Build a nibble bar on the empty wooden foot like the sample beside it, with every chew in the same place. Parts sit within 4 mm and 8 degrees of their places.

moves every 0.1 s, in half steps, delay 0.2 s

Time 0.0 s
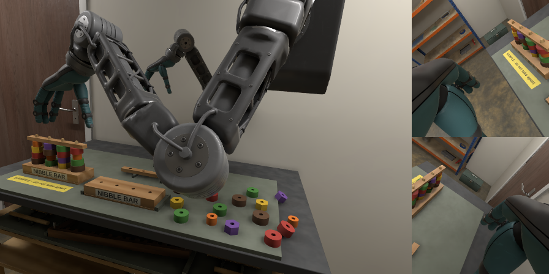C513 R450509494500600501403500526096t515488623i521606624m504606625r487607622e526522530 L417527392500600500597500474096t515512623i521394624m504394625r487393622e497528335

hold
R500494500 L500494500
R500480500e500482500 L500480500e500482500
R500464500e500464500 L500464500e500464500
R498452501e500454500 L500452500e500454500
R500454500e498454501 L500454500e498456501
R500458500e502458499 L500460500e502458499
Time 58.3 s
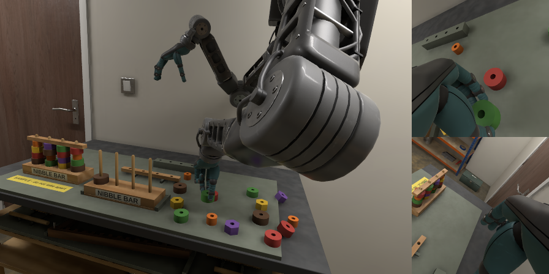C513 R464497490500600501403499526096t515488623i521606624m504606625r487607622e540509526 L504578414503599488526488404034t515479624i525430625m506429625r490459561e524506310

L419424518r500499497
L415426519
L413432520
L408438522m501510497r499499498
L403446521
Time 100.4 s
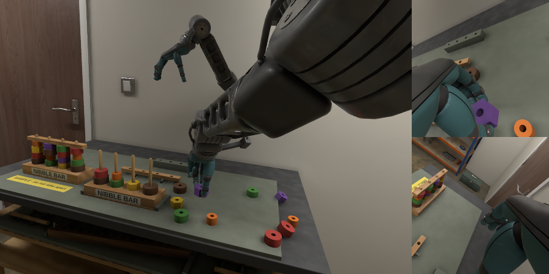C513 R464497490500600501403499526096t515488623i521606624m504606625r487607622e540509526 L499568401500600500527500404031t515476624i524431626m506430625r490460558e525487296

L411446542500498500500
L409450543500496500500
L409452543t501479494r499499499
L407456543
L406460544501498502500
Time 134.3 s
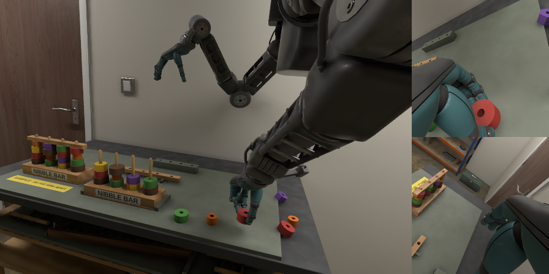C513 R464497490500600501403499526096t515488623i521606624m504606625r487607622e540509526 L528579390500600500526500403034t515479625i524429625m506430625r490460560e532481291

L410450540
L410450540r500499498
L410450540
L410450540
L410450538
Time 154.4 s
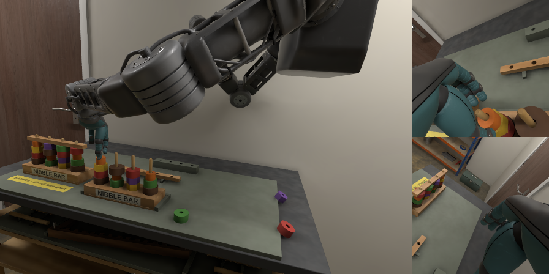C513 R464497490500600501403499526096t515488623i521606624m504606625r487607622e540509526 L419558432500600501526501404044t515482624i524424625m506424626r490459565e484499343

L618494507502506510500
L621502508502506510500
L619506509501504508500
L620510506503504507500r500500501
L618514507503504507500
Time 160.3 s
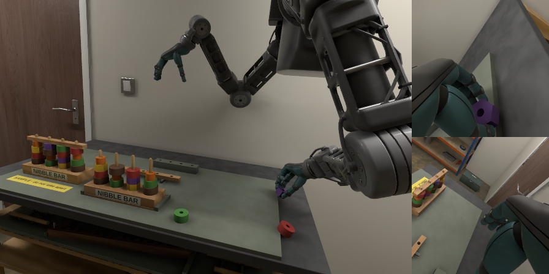C513 R464497490500600501403500526096t515488623i521606624m504606625r487607622e540509526 L572586441455589511503514401031t516477624i524431625m506431625r490458557e566519329

L388468493498496490500e432500479
L386468492498496490500e425500481
L386468492498496490500e423498484
L388468491498494490500e423494488
L388470491498494490500
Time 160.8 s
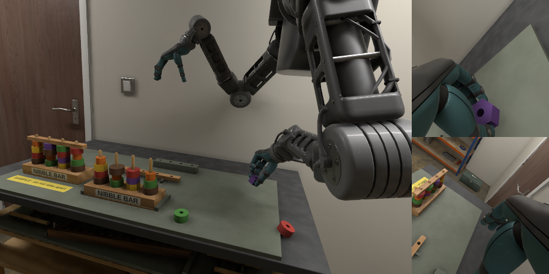C513 R464497490500600501403499526096t515488623i521606624m504606625r487607622e540509526 L545576438462592509508513401031t516477624i524431625m506431625r490458556e551518322

L388470491498496490500
L388470491498496490500
L386470492498496490500
L386470492498494488500
L388470491498494488500t500479495r500499499
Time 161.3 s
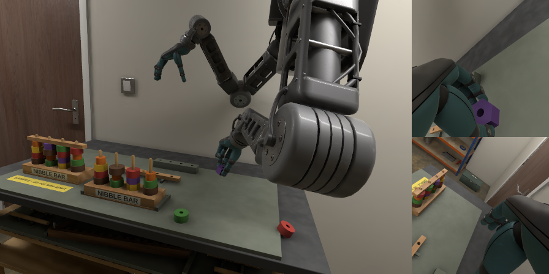C513 R464497490500600501403499526096t515488623i521606624m504606625r487607622e540509526 L515568436471595506513511401031t516477624i524431625m506431625r490458556e530515319

L388470491498496490500
L388470491498496490500
L388468491498496490500
L388468491498496490500
L388470491498494490500
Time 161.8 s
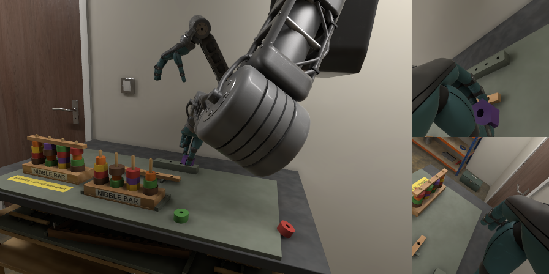C513 R464497490500600501403499526096t515488623i521606624m504606625r487607622e540509526 L486560434480598504518508402031t515477624i524431625m506431625r490457556e511508319

L388470493498494488500
L388470493498496488500
L386468492498496490500
L390470492498496490500
L397472492499496492500
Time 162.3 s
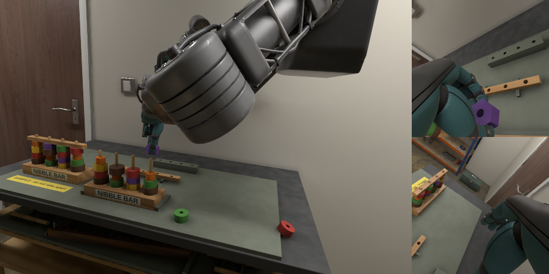C513 R464497490500600501403499526096t515488623i521606624m504606625r487607622e540509526 L457552431489599501522504403031t515477624i524431625m506431625r490457556e497500322

L414476494500496494500
L431482494498496494500
L459488498
hold
hold
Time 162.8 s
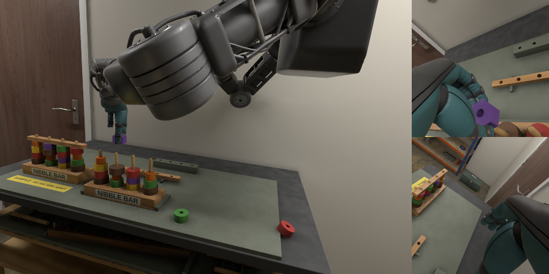C513 R464497490500600501403499526096t515488623i521606624m504606625r487607622e540509526 L433545429497600500526501403031t515477624i524431625m506431625r490457556e487495330

hold
hold
L505516496498496501500
L508534493497494499500
L508542493497496499500
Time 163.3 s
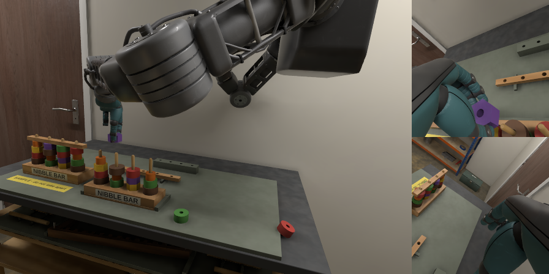C513 R464497490500600501403500526096t515488623i521606624m504606625r487607622e540509526 L431544429497600500526501404031t515477624i524431625m506431625r490457556e486495331

L503538497498498501500
L502532499t502479494
L502532499
L500540500
L500548500t501484496i499508498m500508497
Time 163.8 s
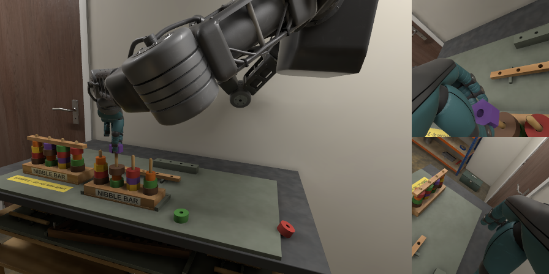C513 R464497490500600501403500526096t515488623i521606624m504606625r487607622e540509526 L432553428497600498529499404031t515477624i524431625m506431625r490457556e488498331

L501548502t500494499i500503499m500503499
L502538499t500501500i500499500m500499500e500506506
L500520500t500503500i500497500m500497500
Lt500505500i500495500m500495500
Lt500506500i500492500m500492500r500502504
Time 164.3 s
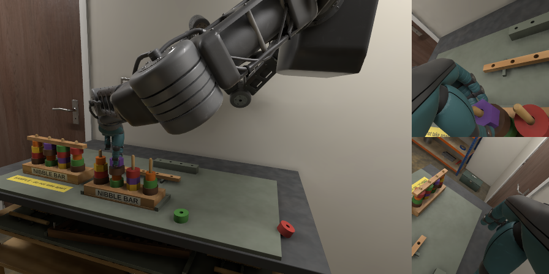C513 R464497490500600501403500526096t515488623i521606624m504606625r487607622e540509526 L432564428497600498529499404033t515479624i524431625m506430626r490457556e490501333

Lt500504500i500495500m500494500r500503506
Lt500501500i500497500m500497500r500502507
L502488499r500501506
L504470499t500501500i500499500
L516446492t500502500i500497500m500498500r500500502
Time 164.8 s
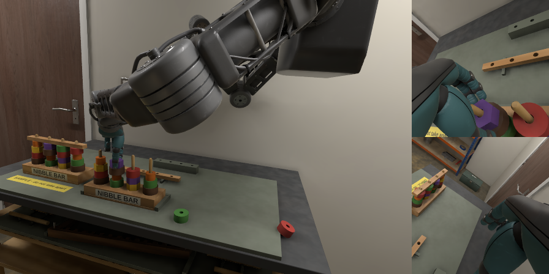C513 R464497490500600501403500526096t515488623i521606624m504606625r487607622e540509526 L432565428497600498529499404047t515484624i524423625m506422626r490459561e489501333

L535430480r500500501
L558430467501500497500r500500501
L576440458
L587456454501502497500
L592472450
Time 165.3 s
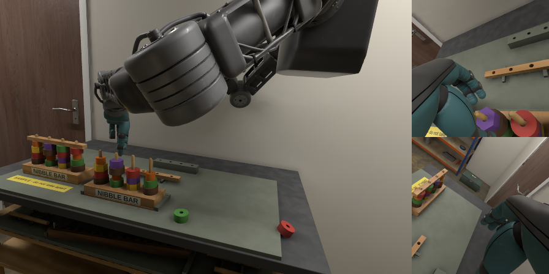C513 R464497490500600500403500526096t515488623i521606624m504606625r487607622e540509526 L439551424497600498529499404051t515486624i524420625m507420626r490460566e491496325

L592498450501502497500
L589528454501502497500
L582554456
L573572462501502497500
L565584467
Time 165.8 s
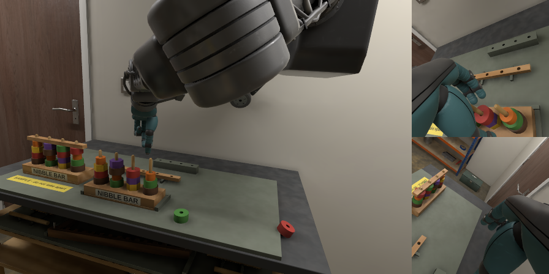C513 R464497490500600500403500526096t515488623i521606624m504606625r487607622e540509526 L462547412498600499528500404051t515486624i524420625m507420626r490460566e503488306

L557592470499502498500
L553592471499502498500
L550590473
L543576477
L532558484502500499500
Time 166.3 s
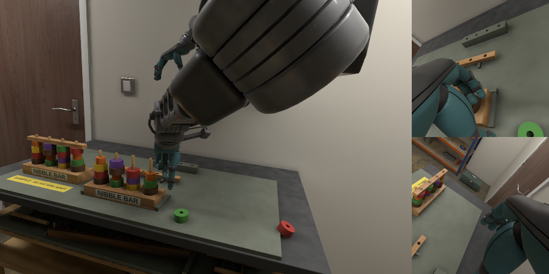C513 R464497490500600500403500526096t515488623i521606624m504606625r487607622e540509526 L479569403500600499526500404051t515486624i524420625m507420626r490460566e512488301

L518534491
hold
L500502500
hold
hold
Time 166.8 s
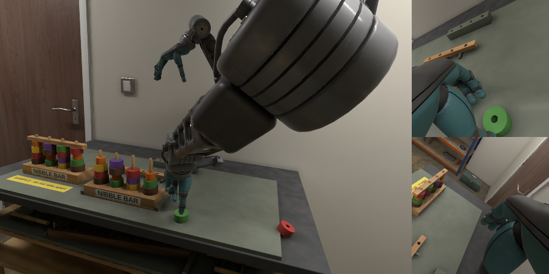C513 R464497490500600501403500526096t515488623i521606624m504606625r487607622e540509526 L486582399500600500526500404051t515486624i524420625m507420626r490460566e517491301

L504510500
L509526501t500498500i500501500m500502500
L511538500t500495500i500505500m500505500
L506540500500502500500t500495500m500505500
L502530499t500495500i500505500m500506500
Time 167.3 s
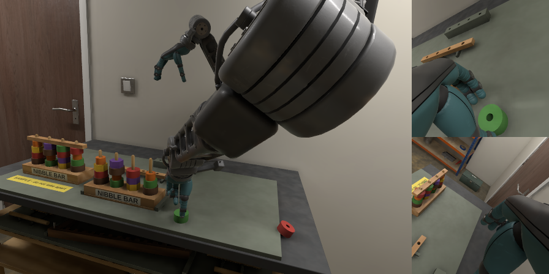C513 R464497490500600501403500526096t515488623i521606624m504606625r487607622e540509526 L487585399500600500526500404049t515485624i524420625m507421626r490460566e517492301

Lt500496500i500504500m500506500
Lt500496500i500504500m500506500
Lt500501500i500504501m500500499
Li500504500
L500490500t500497500i499500500m500503500
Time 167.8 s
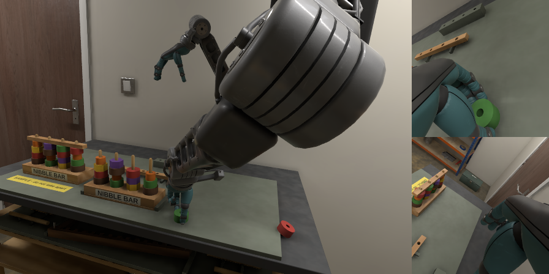C513 R464497490500600501403500526096t515488623i521606624m504606625r487607622e540509526 L488590399500600500525500403037t515480625i524428625m507428626r490460566e517495303

L500472500t501487498i499503499m500507499r500500498
L494444502t502481497i499505499m500509498r500500497
L488420507t501483496i500507498r500500497
L474406516i499508498m499510497r500500497
L460406526r500500497
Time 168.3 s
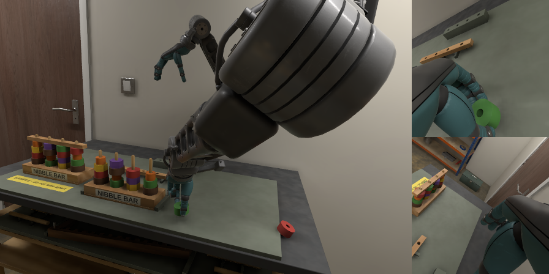C513 R464497490500600501403500526096t515488623i521606624m504606625r487607622e540509526 L487582400500600500525500403035t515479625i524428625m507429626r490460564e517492301

L448412532r500500497
L441418535499500498500
L436424539r500499497
L429428544
L423438546
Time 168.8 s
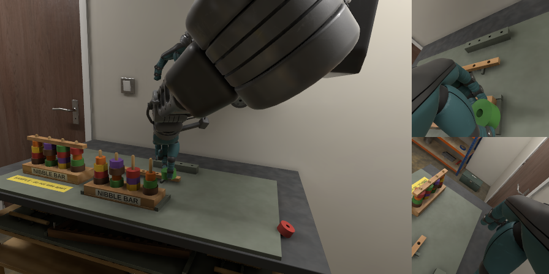C513 R464497490500600501403500526096t515488623i521606624m504606625r487607622e540509526 L475559407501600500526500403034t515479624i523429625m506430626r490460559e510487301

L418448550t500484497i500507499r500499498e446516550
L417464551
L417476551
L427486545t500483496i499508498r500499499
L444494534t501481495i499509498m500511496
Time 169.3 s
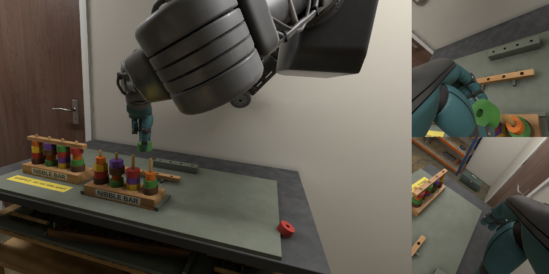C513 R464497490500600501403499526096t515488623i521606624m504606625r487607622e540509526 L455545419501600500525500403035t515479624i524429625m506430626r490458556e498491313

L467500521t501478495i499510498m500512496
hold
L498500501
hold
hold
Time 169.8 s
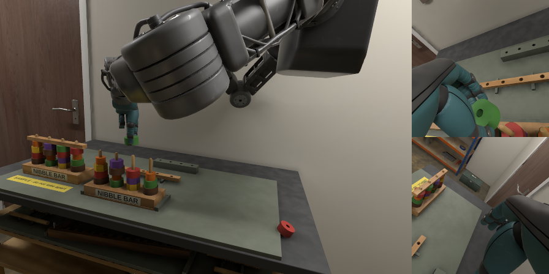C513 R464497490500600501403500526096t515488623i521606624m504606625r487607622e540509526 L445544426501600500526500403034t515479624i524429625m506430625r490457555e491494323

L504508499500500504500
L509522495500500511500
L512534493500500513500
L509538495
L503538497501500504500
L501534497
